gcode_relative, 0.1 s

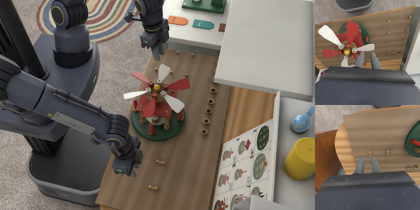R 464 -308 155, 14 0 -99, 0 100 0, 20. L 447 85 274, 12 0 -99, 25 97 3, 20. Base. Camera 672 -711 1106, -17 56 -81, 97 25 -3

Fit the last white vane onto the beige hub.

T2 G91 G1 X-9.0 Y22.4 Z3.0 A-0.6 B-1.2 C3.0 S20.4
